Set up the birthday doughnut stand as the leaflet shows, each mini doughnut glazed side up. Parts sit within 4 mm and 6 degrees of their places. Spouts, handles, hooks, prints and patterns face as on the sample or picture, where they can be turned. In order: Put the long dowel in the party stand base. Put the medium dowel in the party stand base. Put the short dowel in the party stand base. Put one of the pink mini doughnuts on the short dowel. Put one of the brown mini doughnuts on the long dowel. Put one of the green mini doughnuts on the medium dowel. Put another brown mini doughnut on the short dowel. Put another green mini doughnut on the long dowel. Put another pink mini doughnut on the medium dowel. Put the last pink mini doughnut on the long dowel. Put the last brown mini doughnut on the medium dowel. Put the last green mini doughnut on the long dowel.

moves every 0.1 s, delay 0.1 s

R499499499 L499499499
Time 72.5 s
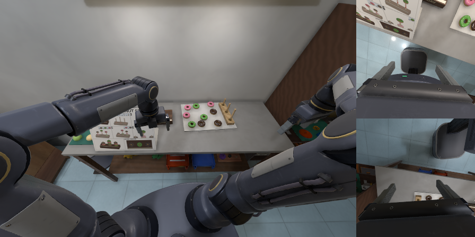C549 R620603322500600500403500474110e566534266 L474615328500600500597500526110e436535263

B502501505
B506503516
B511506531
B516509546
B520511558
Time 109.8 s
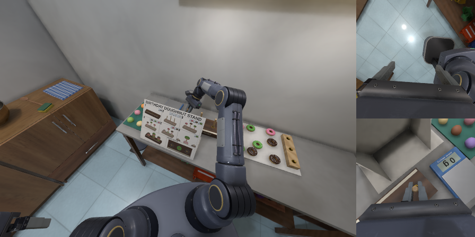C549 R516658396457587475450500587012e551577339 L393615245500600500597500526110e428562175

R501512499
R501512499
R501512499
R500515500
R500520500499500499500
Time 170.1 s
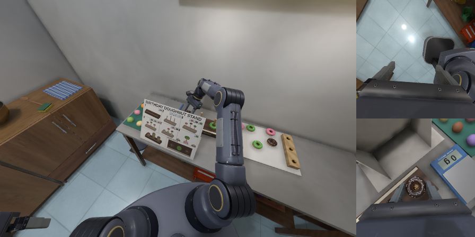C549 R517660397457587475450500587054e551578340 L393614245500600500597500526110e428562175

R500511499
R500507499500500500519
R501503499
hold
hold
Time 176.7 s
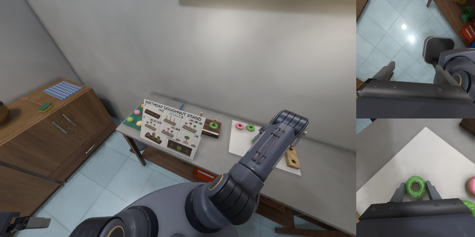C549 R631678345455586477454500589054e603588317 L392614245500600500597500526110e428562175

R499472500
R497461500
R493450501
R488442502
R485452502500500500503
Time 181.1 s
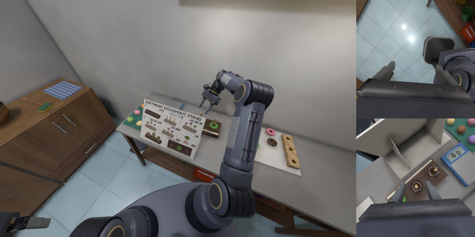C549 R541638387457587475450500586053e563563327 L393614245500600500597500526110e428562175

R518486491500501500500
R530485485
R542487480500502500500
R551490476500502500500
R555493473500502500500
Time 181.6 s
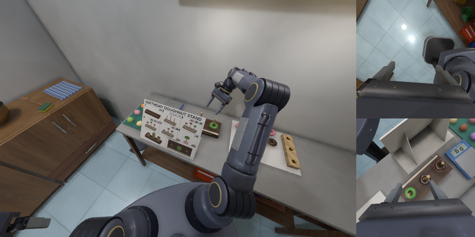C549 R559632378456587476452500588073e570557319 L393614245500600500597500526110e428562175

R556495473500502500500
R555497474
R555499474499502500500
R556500474
R557502474500502500500
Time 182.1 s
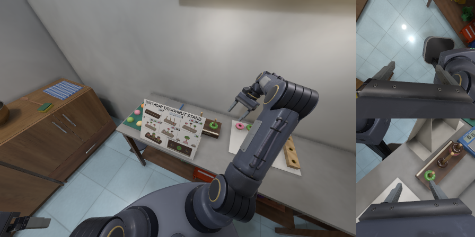C549 R590631364455587478455500589073e580556312 L393614245500600500597500526110e428562175

R555506474500502500500
R554510474
R552516475500502499500
R549524477
R543534480500501500500
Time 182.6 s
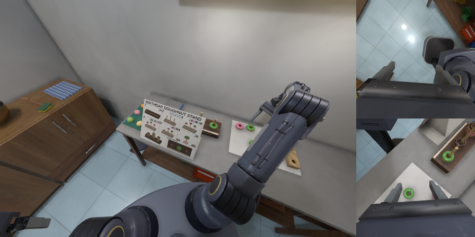C549 R619639350455587479459500591073e592565311 L392614245500600500597500526110e428562176

R533541484500501500500
R522543489
R510538495
R503529498
R500516500
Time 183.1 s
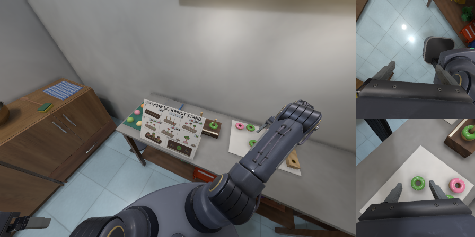C549 R630660345454586480459500591073e600577314 L392614245500600500597500526110e428562175

R499507500
hold
hold
hold
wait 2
R498499500
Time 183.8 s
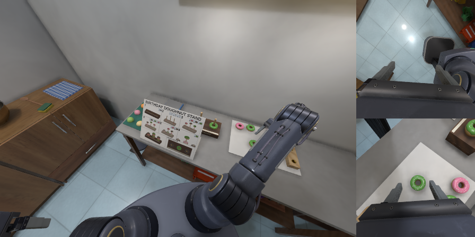C549 R630662346454587480459500591073e600578314 L392614245500600500597500526110e428562175

hold
hold
hold
R496503500
R491509500
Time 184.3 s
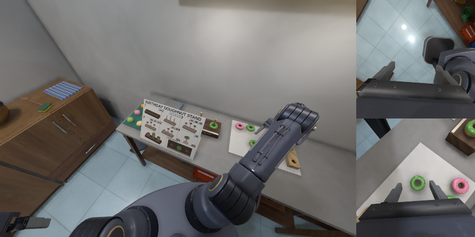C549 R629662346454587480459500591073e599578314 L392614245500600500597500526110e428562175

R490519500
R492527500
R495529499
R498525499
R500516499
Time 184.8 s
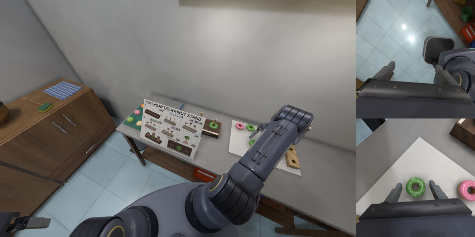C549 R625677346454586479459500591073e600583317 L392614245500600500597500526110e428562175

R500510500
R500503500
hold
R500499499500501500481
hold
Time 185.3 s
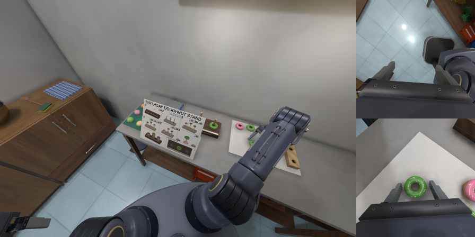C549 R626678346454587480460500592073e601584317 L392614245500600500597500526110e428562175

hold
hold
hold
hold
hold
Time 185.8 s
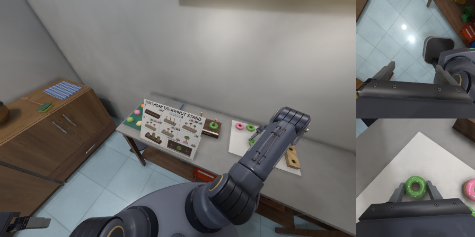C549 R626678346454587480460500592056e601584317 L392614245500600500597500526110e428562175

hold
R499500500
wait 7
R499494499
R499486499
R499472500
R496460502
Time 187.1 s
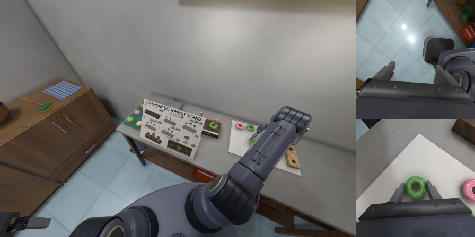C549 R625672346454587480460500592055e600581316 L392614245500600500597500526110e428562175

R489449504500499500500
R482444507
R472447513500499500500
R463454517500498500500
R455464521
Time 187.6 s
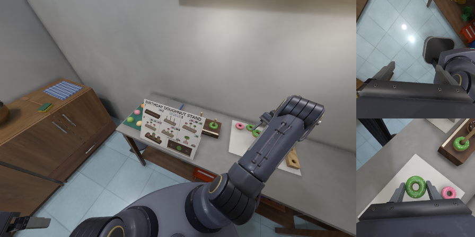C549 R616647351455587480459500591055e590564312 L392614245500600500597500526110e428562176

R448472524500498500500
R446482525
R443488526500498501500
R443494527500498501500
R443498527500498500500
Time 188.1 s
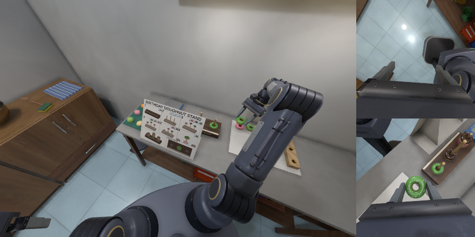C549 R587636365455587478455500589055e578556313 L393614245500600500597500526110e428562175

R444500526500498500500
R442500527500498501500
R442501527500498501500
R445502526501498500500
R452503523501498500500
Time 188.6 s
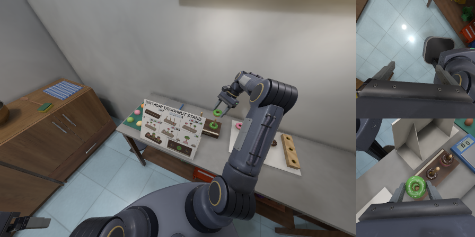C549 R555636380456587475452500588055e567559322 L393614245500600500597500526110e428562175

R461504518
R474506512
R487506506500499500500
R495503501
hold
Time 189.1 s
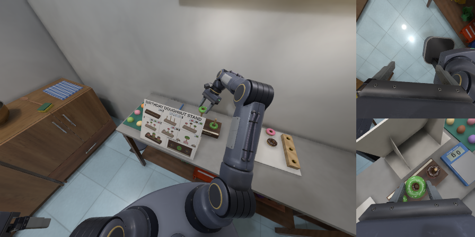C549 R540639387457587474450501586055e562563328 L393614245500600500597500526110e428562175

hold
hold
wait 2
R501500499
R502500499
hold
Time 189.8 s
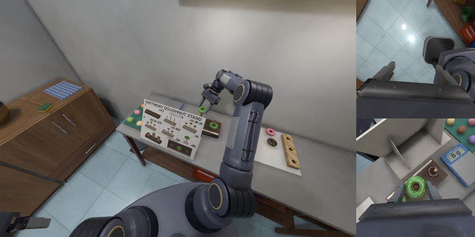C549 R540639387457587475450500586055e562563328 L393614245500600500597500526110e428562175

hold
hold
R500504499
R500511499
R500521499
R500529499
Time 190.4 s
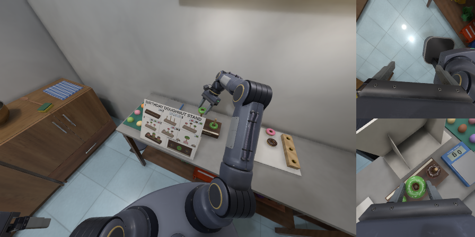C549 R540643387457587475450500586055e562565329 L393614245500600500597500526110e428562175

R500533499
R500533499
R500528499
R500521499
R500514499
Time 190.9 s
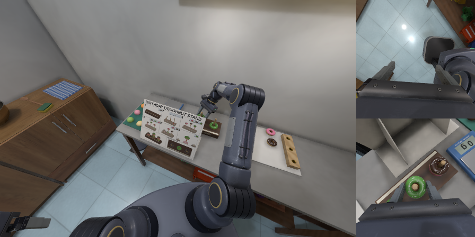C549 R540660387457587474450501586055e562572334 L393614245500600500597500526110e428562175

R500509499501501500518
R500504499
R501501499500500500500
hold
R500499499
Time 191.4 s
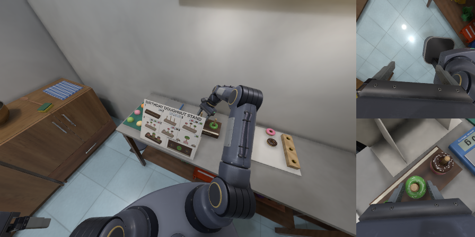C549 R540664387457587475450500587073e563573334 L393614245500600500597500526110e428562175

hold
hold
hold
R500493499
R501485499
R501473499
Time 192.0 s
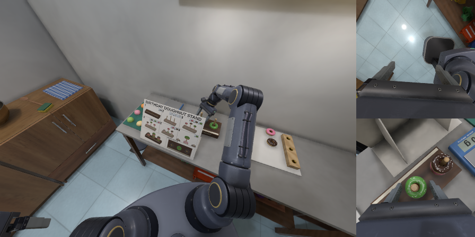C549 R540661387457587475450500587073e563571333 L393614245500600500597500526110e428562175

R503461498500501500500
R512453495500505500500
R524451490500509500500
R539462484500514501500
R550478480500519501500
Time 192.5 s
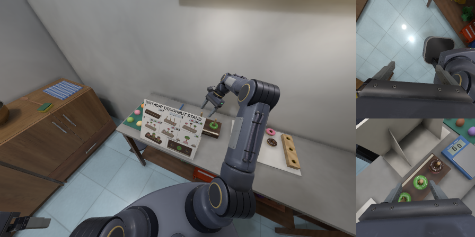C549 R553638382453587483466500594073e567559322 L393614245500600500597500526110e428562175

R556491482500521500500
R560497484500522500500
R560500491500523500500
R561500497500523500500
R563500505500523500500
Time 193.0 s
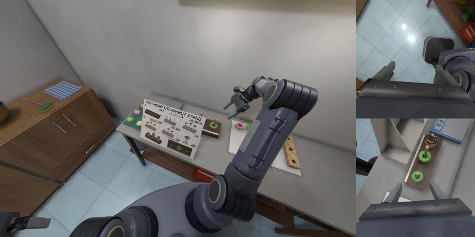C549 R583636377450586503505500600073e578555312 L393614245500600500597500526110e428562175

R561503511500522500500
R557514514500520500500
R551528514500518500500
R537543511500513500500
R523552507500509499500
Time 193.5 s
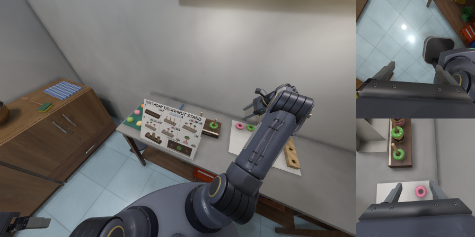C549 R612648383453586519539500592073e589570318 L392614245500600500597500526110e428562175

R511551503
R504543501501502500500
R501530500
R499517500500500499500
R499507499
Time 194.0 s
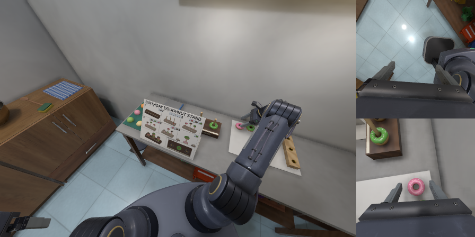C549 R615669384454586522543500590073e593581322 L392614245500600500597500526110e428562175

hold
hold
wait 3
R499499500
R498499500
hold
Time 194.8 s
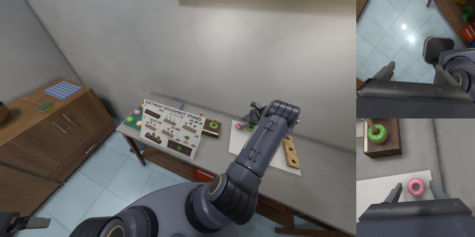C549 R615669384455587521543500590073e593580322 L392614245500600500597500526110e428562175

hold
hold
R500505500
R500511499
R500516499
R500518499
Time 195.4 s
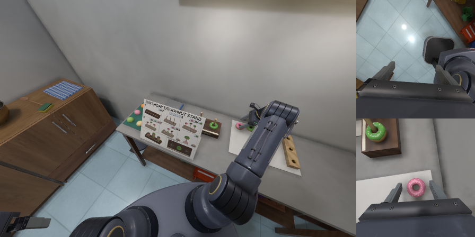C549 R615674384455587521543500590073e594583323 L392614245500600500597500526110e428562175

R500515499
R500508499
R499503499
hold
hold
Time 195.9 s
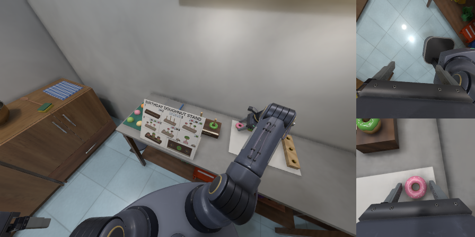C549 R615678384455587521543500590073e595586324 L392614245500600500597500526110e428562175

R500499500500500500481
hold
hold
hold
R499499499
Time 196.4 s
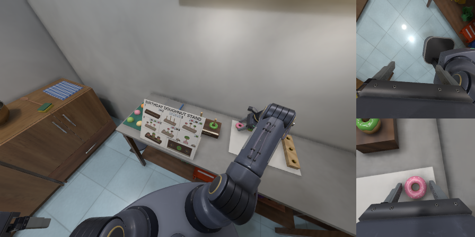C549 R615678384455587521543500590058e595586324 L392614245500600500597500526110e428562175

hold
hold
hold
hold
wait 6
R500494499
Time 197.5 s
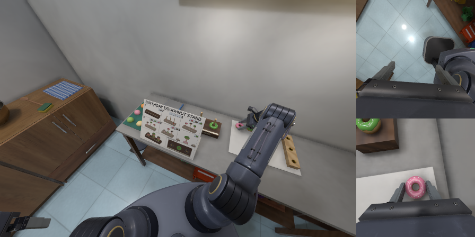C549 R615678384455587521543500590055e595586324 L392614245500600500597500526110e428562175

R500486499
R499473499
R496461499
R491450499500499500500
R483444497500497500500
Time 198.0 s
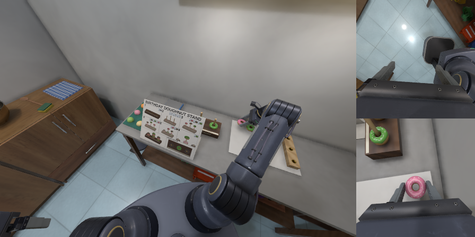C549 R613662384455587521542500591055e591576321 L392614245500600500597500526110e428562175

R471447496500495500500
R460457494500493500500
R448469494500491500500
R442484493500490500500
R438494492500489501500
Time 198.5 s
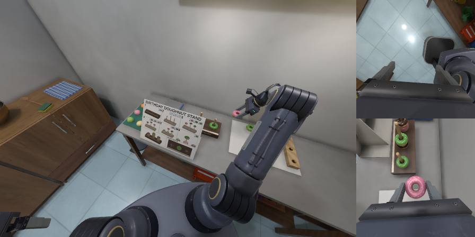C549 R590642381453587515529499596055e580557313 L393614245500600500597500526110e428562175

R440499492499489501500
R446503493499490500500
R458505495500493500500
R473506496500495501500
R486507498
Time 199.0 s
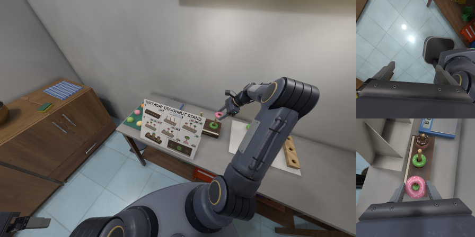C549 R564644378450587507514500599055e573552311 L393614245500600500597500526110e428562175

R495505499500499500500
hold
hold
hold
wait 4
R501506499
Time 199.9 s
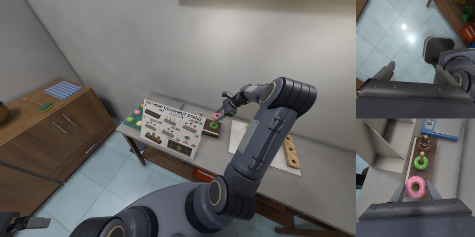C549 R563645378450587506513500599055e573552312 L393614245500600500597500526110e428562175

R500514499
R499524499
R500531500
R500530500
R500525499
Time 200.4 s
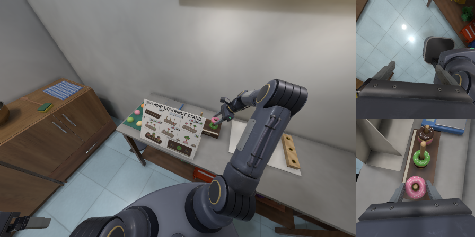C549 R563658378450587506513500599055e574557317 L393614245500600500597500526110e428562175

R499517499
R500510499501500500518
R500505499
hold
hold
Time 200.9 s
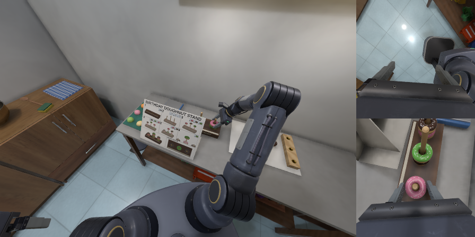C549 R563664378450586507513500599073e575560319 L393614245500600500597500526110e428562175

hold
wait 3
R500493500
R501486500500501500500
R505475499500502500500
R510467498500505500500
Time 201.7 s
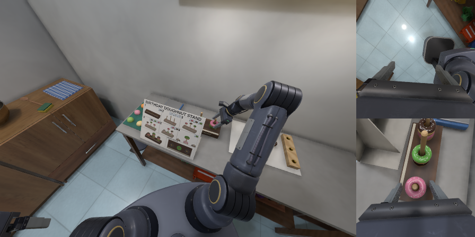C549 R563660378450586507514500599073e574557317 L393614245500600500597500526110e428562175

R524471498500513500500
R537481498500520500500
R543489498500523500500
R544493499500523500500
R545496498500523500500
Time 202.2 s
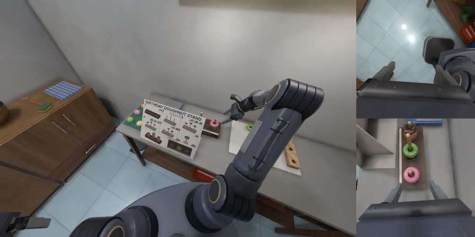C549 R580649378455587522544500590073e577552308 L393614245500600500597500526110e428562175

R545498498500524500500
R544498498500523500500
R545499498500523500500
R545500497500523500500
R545500497500523500500
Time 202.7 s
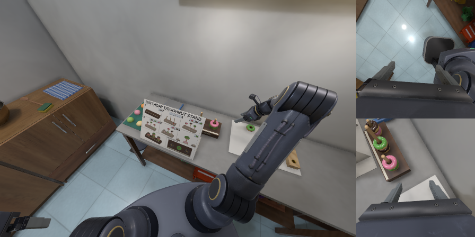C549 R605648377469586539579500562073e581552306 L393614245500600500597500526110e428562175

R545499497500523500500
R545499497500523499500
R544500496500523499500
R545500496500523500500
R545501496500523500500
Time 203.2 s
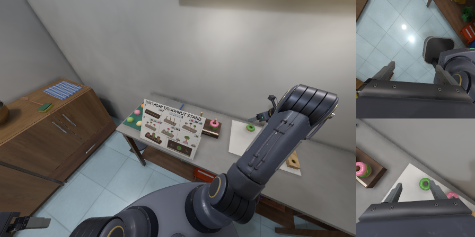C549 R630648375489587549598500522073e584556307 L393614245500600500597500526110e428562175

R545502496500523499500
R546505495500524499500
R545509495500524500500
R545518496500523500500
R542526495500521499500
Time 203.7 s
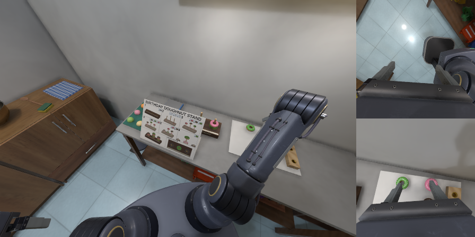C549 R656652373511587548597501477073e589565313 L392614245500600500597500526110e428562175

R531533496500516499500
R517535497501509499500
R506527499501504499500
R501516499
R499507499500500500500
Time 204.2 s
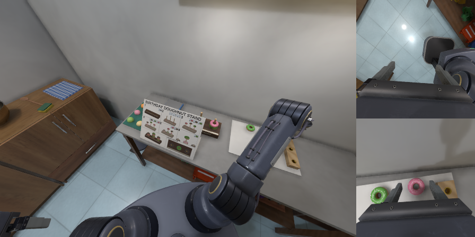C549 R667668371521587545590500457073e595575318 L392614245500600500597500526110e428562175

R499501500
R499499500
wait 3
R499499500
hold
R499498500
hold
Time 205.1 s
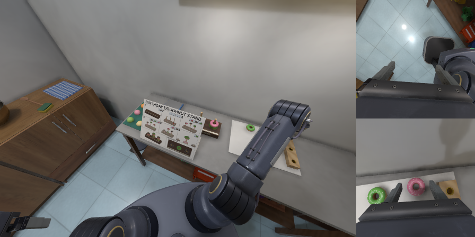C549 R667669371521587545590500457073e595576318 L392614245500600500597500526110e428562175

hold
hold
R499505499
R499511499
R499517499
